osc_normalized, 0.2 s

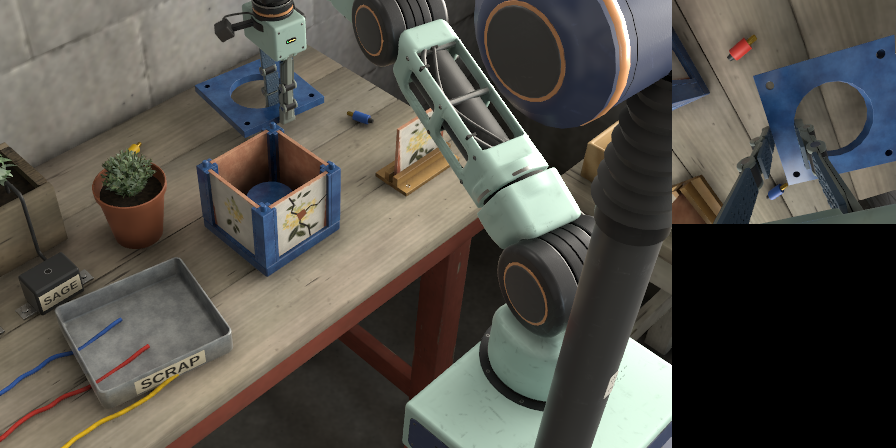R 688 -164 62, -1 -1 -100, 99 -14 -1, 30. Base. Camera -294 657 1025, 51 -50 -70, -69 -72 0

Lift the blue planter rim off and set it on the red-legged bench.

[0.003, -0.001, -0.155, 0.000, 0.000, 0.000, 1.00, 0.000, 0.000, 0.000]
